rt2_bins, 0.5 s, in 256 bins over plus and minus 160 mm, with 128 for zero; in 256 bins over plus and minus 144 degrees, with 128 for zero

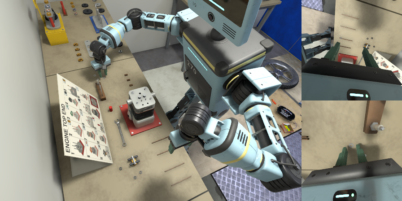R 541 -364 40, 0 1 -100, 97 25 0, 28. L 397 330 277, 0 0 -100, 100 1 0, 70. Base. Camera 653 502 920, -30 -51 -81, -91 40 8

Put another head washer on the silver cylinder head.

0 129 127 118 128 128 128 190 128 128 128 128 128 128 93 128 128 128
